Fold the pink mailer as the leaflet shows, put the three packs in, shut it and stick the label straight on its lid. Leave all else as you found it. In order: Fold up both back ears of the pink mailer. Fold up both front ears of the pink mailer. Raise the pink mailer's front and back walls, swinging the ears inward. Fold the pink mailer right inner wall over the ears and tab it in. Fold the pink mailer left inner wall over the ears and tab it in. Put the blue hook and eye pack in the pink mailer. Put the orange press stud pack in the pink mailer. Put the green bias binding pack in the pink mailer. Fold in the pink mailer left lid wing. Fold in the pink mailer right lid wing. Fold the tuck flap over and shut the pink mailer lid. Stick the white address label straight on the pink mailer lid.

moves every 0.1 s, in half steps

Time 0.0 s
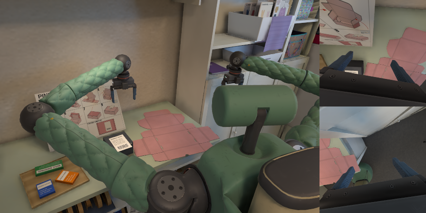C529 R612645556500600500592500539110e722609496 L456648529500600500592500539110e396612419

R500496498 L500498496
B496500500
B486499502
B473498504
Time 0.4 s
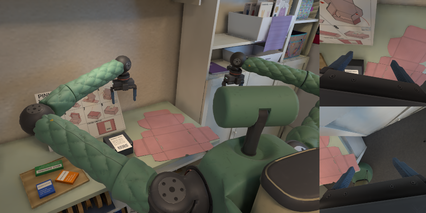C529 R613645553500600499592500539110e723610494 L456649526500600499592500539110e397612416

L501490492 B461497505
B451497505
B444497506
R496500500 B439496507
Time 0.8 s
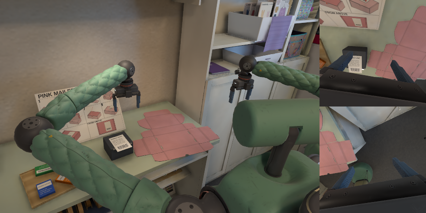C529 R620644532500600500591500541110e730610477 L464648502500600500591500541110e405612394

B441496507
B442496507
B449497506
B457497505
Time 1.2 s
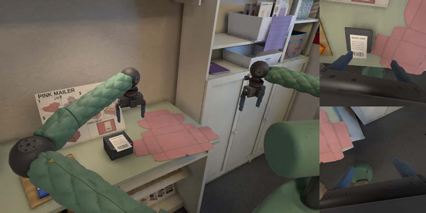C529 R628645512500600500590500543110e739609459 L472648479500600500590500543110e416612369

R498498498 B470498504
B483499503
hold
hold
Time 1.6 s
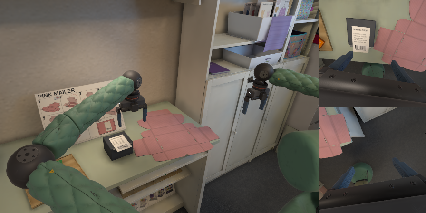C529 R629645507500600500590500543110e741609453 L474649473500600500590500543110e420613360

hold
hold
hold
hold
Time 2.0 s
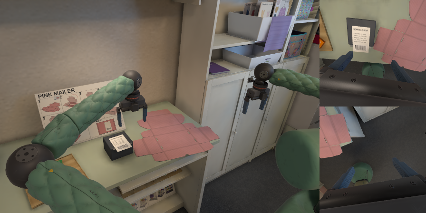C529 R629645507500600500590500543110e742610452 L474648472500600500590500543110e420612359

hold
hold
R500494498 L500496498
R500486496e493490507 L500486496e503494510
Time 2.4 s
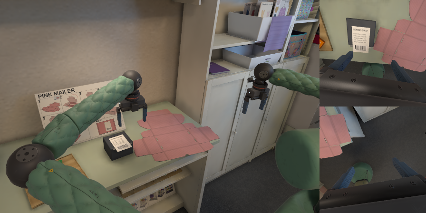C529 R629644507500600500590500543110e742609453 L474648473500600500590500543110e420612360

R500474496e493476507 L500474496e503482510
R500464496e491464507 L500464496e503472510
R500458496e491462509 L500458496e503468512
R498446498e489456509 L500448498e505462511
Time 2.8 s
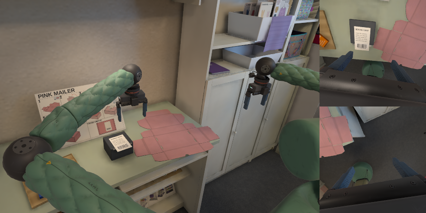C529 R629636507500600500590500543110e742603452 L474640472500600500590500543110e420605360

R500448498e489456509 L500450498e505462511
R500456496e491460507 L498456496e503466512
R500458496e491458507 L498458496e503466510
R498458496e491460509 L500460498e503468512
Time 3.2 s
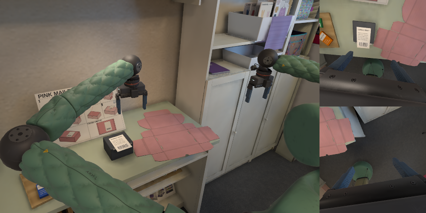C529 R629627507500600500590500543110e742594452 L474630472500600500590500543110e420596359

R498456498e491458509 L500458498e503464512
R500458498e491456507 L500458496e503464512
R500454496e491456507 L500454496e503462512
R500454496e491458509 L500456496e503464512
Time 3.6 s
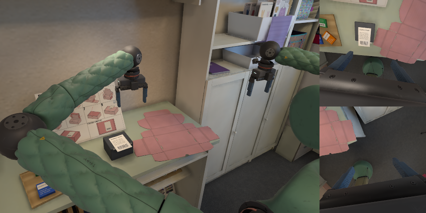C529 R629618507500600500590500543110e742585452 L474621472500600500590500543110e420587360

R500450498e491454509 L500452498e505460511
R500454496e491454507 L500456498e505462511
R498456496e491458509 L500458498e505466511
R498460496e489460509 L498462496e503468512
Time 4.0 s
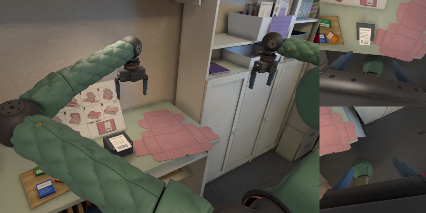C529 R629608507500600500590500543110e742576452 L474612473500600500590500543110e420578360

R500462498e491460509 L498462496e503468512
R500456498e491456509 L500456496e503464512
R500456496e491456509 L500456496e503462512
R500462496e491456509 L500464496e503464512
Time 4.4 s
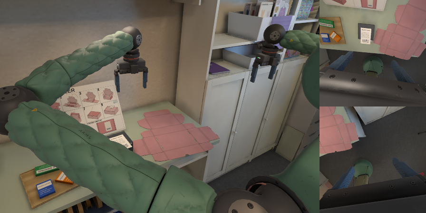C529 R629600507500600500590500543110e742566452 L474603472500600500590500543110e420569359

R500474496e491468509 L500476498e503476512
R498486496e489484509 L498488498
R498494498 L498494498
hold
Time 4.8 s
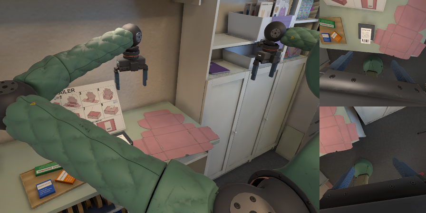C529 R629598507500600500590500543110e742563452 L474601473500600500590500543110e420565359

hold
hold
hold
R497496494
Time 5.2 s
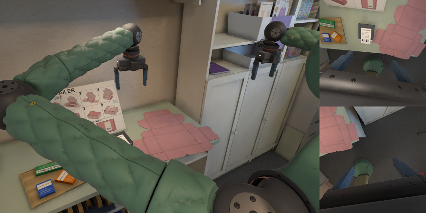C529 R629598507500600500590500543110e742562452 L474601473500600500590500543110e420565359

R493498493498502502500
R485502492496504504500
R477506489495506509500
R468510482491510511500e484496514
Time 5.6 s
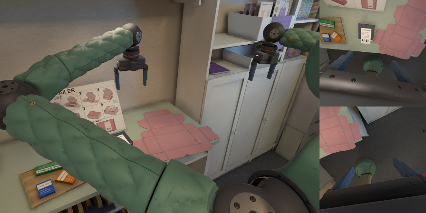C529 R625599505495600496592506540110e741563453 L474601473500600500590500543110e420565359

R459514477488514514500e480494516
R450514472484516516500e478496519
R444514466482518518500e478498519
R435514463478524521500e478498519
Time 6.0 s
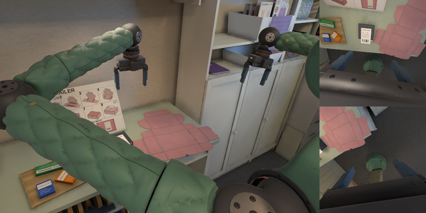C529 R614603499482597485594522525110e739562455 L474601473500600500590500543110e420565359

R429514460472528521500e473500523
R422512457466532522500e469500526
R416510454462536521500e471500526
R414506452456542519500e469502526
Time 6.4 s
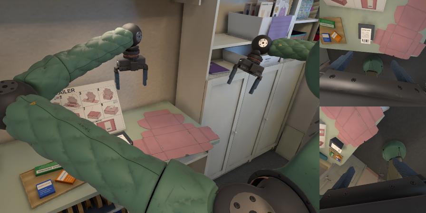C529 R597607490461586468592538493110e735562458 L474601473500600500590500543110e420565359

R412500454452544518500e471504526
R408498458446548517500e467506528
R407494463439554515500e465506528
R408492471433558510500e465508528
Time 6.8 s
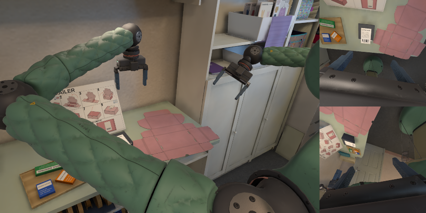C529 R577607482438564455575533443110e731563462 L474601473500600500590500543110e420565359

R409492481426560507500e461510531
R413494494424560503500e461512531
R416500506417562500500e459514531
R424508519415564496500e457518531 L500498496
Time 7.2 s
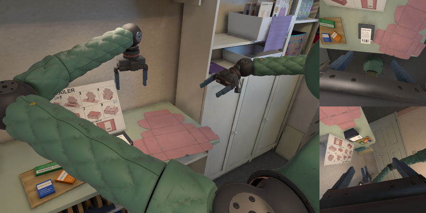C529 R558607483417537459539486409110e724564467 L474601473500600500590500543110e420565359

R429520531408566491500e457518531
R438534540406566487500e455520531
R445548549402570485500e459520529
R456558556402572485500
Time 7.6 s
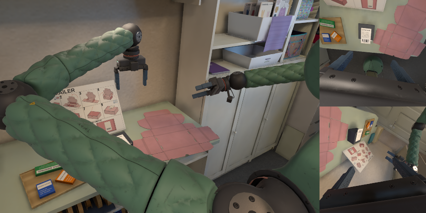C529 R545616493404525484491424436110e717567472 L474601473500600500590500543110e420565359

R471566560404572485500
R485566564406572485500
R498564567408574485500
R509556563414574488500
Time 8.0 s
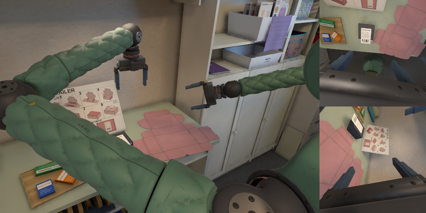C529 R542630507408536516466407513110e712570476 L474601473500600500590500543110e420565359

R521550556418574490500
R530544551420574491500e475504513
R535538542427574493500e475500513
R542536531429574492500
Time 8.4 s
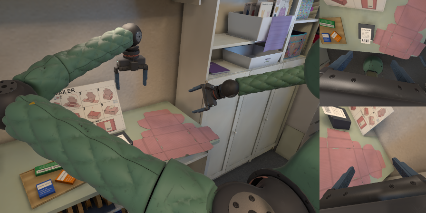C529 R549641518427557536489437577110e710572477 L474601473500600500590500543110e420565359

R544532517435568492500
R547532505441566491500
R547528492442566489500
R548526482446562488500
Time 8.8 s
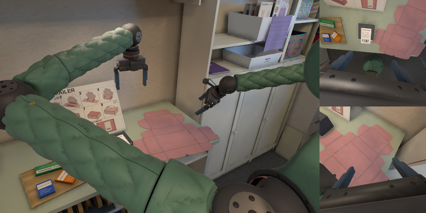C529 R560648519450579535531478593110e708572478 L474601473500600500590500543110e420565359

R545520475452558488500
R543516469456554485500
R540512465460548485500
R538508463464544484500e483512510
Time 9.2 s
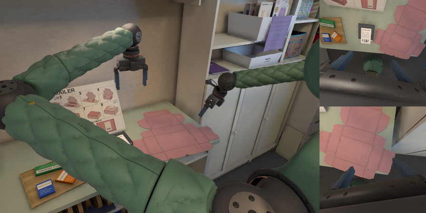C529 R570652512472593522565501576110e707571478 L474601473500600500590500543110e420565359

R536504462468540484500
R532500462470536485500
R528496464474532485500
R524494467478526486500
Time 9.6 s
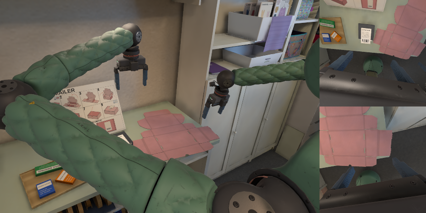C529 R576653505487599507583507555110e706571479 L474601473500600500590500543110e420565359

R521494471482522488500e483510508
R517494476487518489500
R512494480491512491500
R508494485493510495500
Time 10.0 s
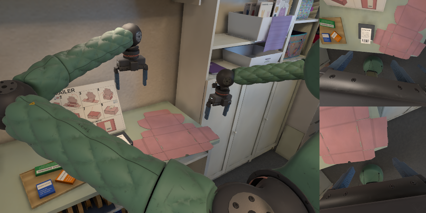C529 R580652500494600499590505544110e706572479 L474601473500600500590500543110e420565359

R505496491496506496500
R504496496
hold
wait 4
R500494496
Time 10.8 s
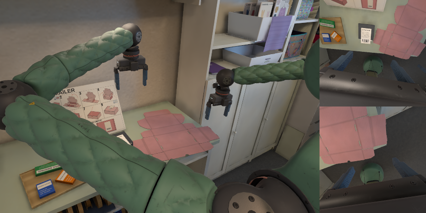C529 R580652500495600498591505542110e706572479 L474601473500600500590500543110e420565359

hold
hold
hold
R491508513500500500495 L503516508500500500497
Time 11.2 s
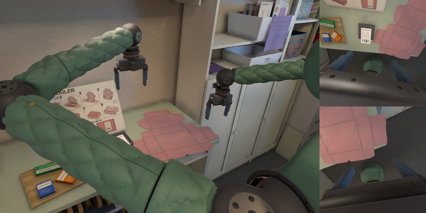C529 R580652500495600498591505542110e706571479 L474601473500600500590500543110e420565359

R481522530500500500486 L506540517500502500491
R473538547 L509564529
R467548560500500500491 L512578537502504498487e513540541
R464550567 L515584541e518538546
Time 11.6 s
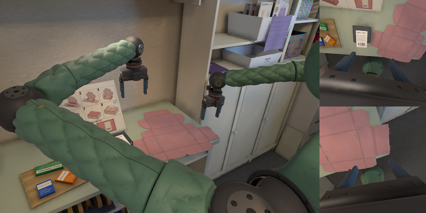C529 R574661512496600497591505542087e698575483 L476617480501600500591499541095e421571365

R462548567502500500491 L515584539502504498494e520540548
R462550567 L517584540
R464550567502500502491e424536525 L517584538502504498494
R464552567e422538523 L515586541
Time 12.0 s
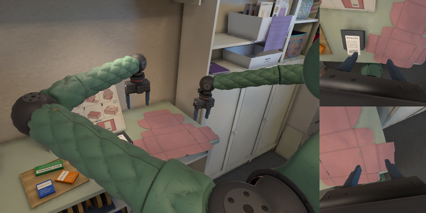C529 R565673527495600497591505542069e685581488 L480636490502600500592498539083e425579373

R464550567502500500491e424538519 L515588541502504500494
R467548560e425542517 L513590541502504500500
R472544550e431542514 L515586541502504498494
R480540533e445538511 L517584542
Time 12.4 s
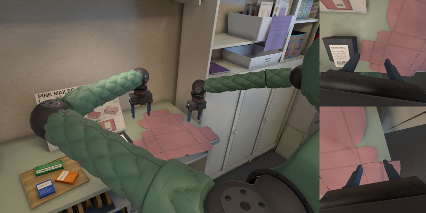C529 R559685540496600497591505542060e672588491 L483657500503600500593497536071e430589382

R490540515e459536507 L515586541502504498494
R497530506 L515582541
R500524500 L515584539502502500495e542558545
R500508498 L514576535504504500500e542546545
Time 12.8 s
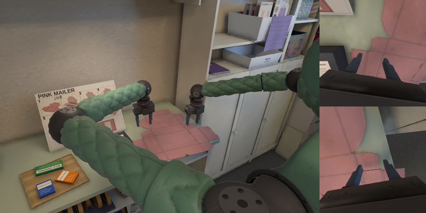C529 R558691542496600498590505542060e669592491 L486676509504600501594496534060e436599390

L509568529
R500498496 L504558518
L503548508
L502538502
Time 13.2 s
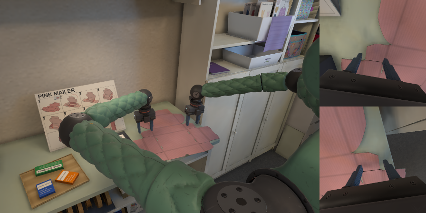C529 R558692542496600498590505542060e669592491 L487689513504600502594495533060e441607395

L500524500
L500510496
L500500496
hold
hold
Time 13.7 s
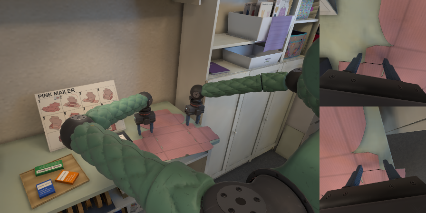C529 R558692542496600498591505542060e669592491 L488692513504600502594495533060e442609395

R500496498
hold
L500494496
hold
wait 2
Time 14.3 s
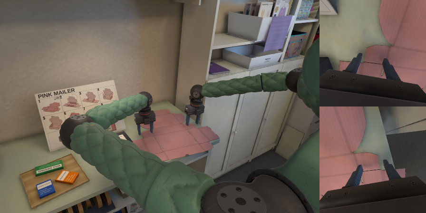C529 R558692542496600498591505542060e669592491 L488691513504600502594495533060e441609395

R495508495 L502510500
R489516493 L506520501
R489514493 L508516501500502498500
R491504495 L506504501e520512520
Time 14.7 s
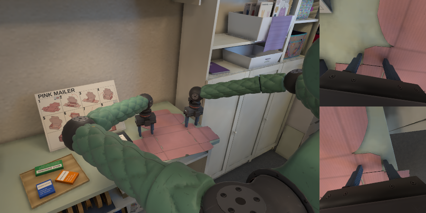C529 R556695541496600498591505542060e667594491 L489695514505600502594495533061e443611396

R493500495 L508500501500500500500e520506520
R491498493 L510500501
hold
L504500500
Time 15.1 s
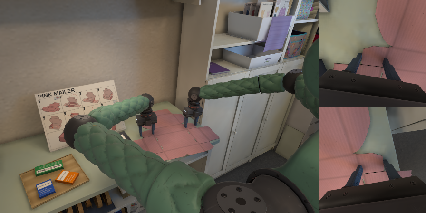C529 R555695541496600498591504542060e666594492 L490695514504600501594496533061e443610397

hold
hold
R496494496513502509500 L504496500516498502500
R496492496528504515500 L504492500531494508500
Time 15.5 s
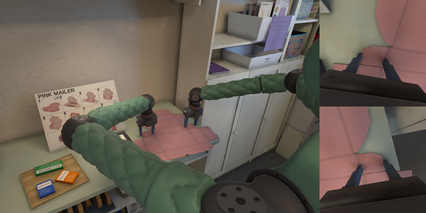C529 R555695541493600505591505541060e668593491 L489695514501600509594496534061e442609396

R496490496532508516500 L504492500535492510500
R494490497532510514500e512496499 L504492502533490510500
R492490499528514513500e500498500 L504490504527486509500e498510496
R492488499519516510500 L502488504521484508500e502500502
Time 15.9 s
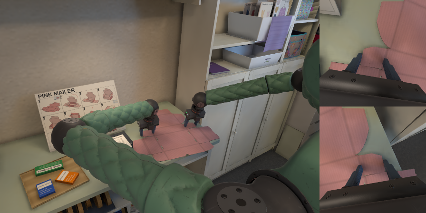C529 R555693541485595528594505533061e674590490 L489693515491595530591496542061e437609390

R489478495510510503500 L506478503511490505500
R485468492 L512470503502498502500
R477456489498500498500 L523460505498500498500
R466452484492498499489 L533452510495502495489
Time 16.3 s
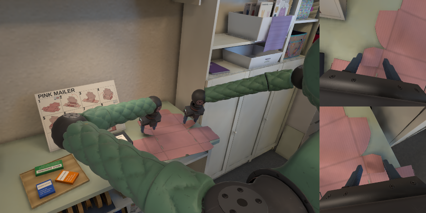C529 R553686541488595530595502531061e673587490 L491686516488595530590498544062e437605391

R459456479483494506500e470498506 L542454513492506483500
R459462479475492513485 L544462513491508473484
R466474482475492513500 L538476512491508473500
R472494481479492511495 L529494507491508479495
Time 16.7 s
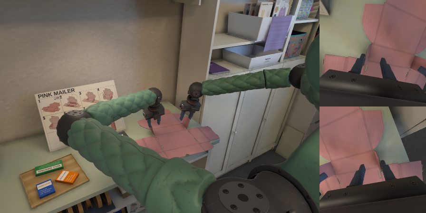C529 R545681537480597513593514534040e671587491 L500680519505597523591485540040e440604394

R470494485483492510500 L527494507494508483500
R472498485483492508490 L529500507494506483490
R468512482477494513500 L531512508493506475500
R461526480474494517500 L538526512492506469500
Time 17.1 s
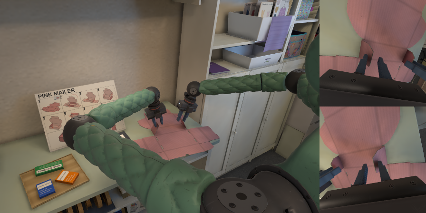C529 R538683534471596496589528536030e668593491 L507683521523596517589472536030e443610396

R466536484478496515500e462562502 L534536512495504472500
R472536487485496510500e462552502 L527536509498504480500e528552519
R483528490493498505500e466542502 L517528504
R491516493e472528501 L508514501
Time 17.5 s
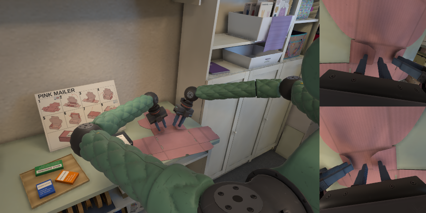C529 R533690532466593486586537535030e664602491 L512690524535593514586463535030e447619398

R497504494e478518501 L504506496500500500500
R500496496 L500496496
R508476501 L489476493
R523458507502500498505 L476458487500500502505
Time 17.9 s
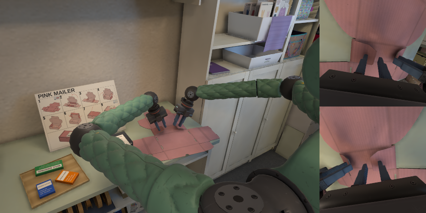C529 R534688532466593486586537535030e665602491 L511688523534593514586463535030e446618398

R543458509506500485500 L461458474496500515500
R558470499511500475500e496460502 L455470459489500525500
R565480472511500475500 L468480435489500525500
R564486442508500479506 L492488414492500519506e475474479
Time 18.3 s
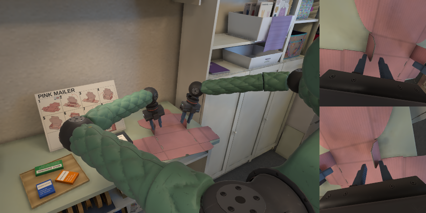C529 R547682529481598493591521537041e671592491 L504682512519598508591479537041e441610394

R563498422504498485500e536484494 L506498399493502513500e468484466
R567502416503496490508e543490491 L509502392495502511508e465492458
R569510419503496492500e545496491 L505510393497504508500e467500458
R571512421503496492507e543496489 L501512393495504509507
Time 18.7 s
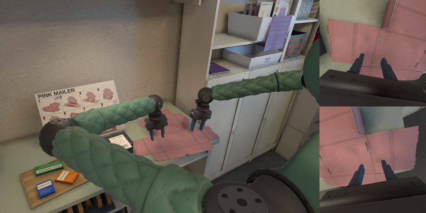C529 R562684512488599496591512539056e684587488 L505684489511599505593488535056e431605383

R566512428503496490500 L500510401495504509500
R561510434503496492503 L499512409497504506504
R548514446501496494500 L499516426496504504500
R535520460501498494500 L500520446496504504500
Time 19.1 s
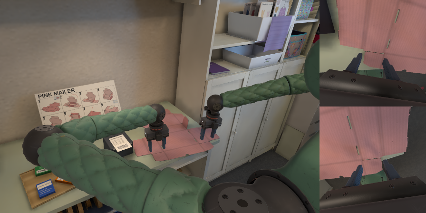C529 R574687499494600498590506542059e694587485 L505687471506600503594494533060e425605373

R520526478 L500526470
R505524491 L501526488
R500514498e483508506 L500514496
hold
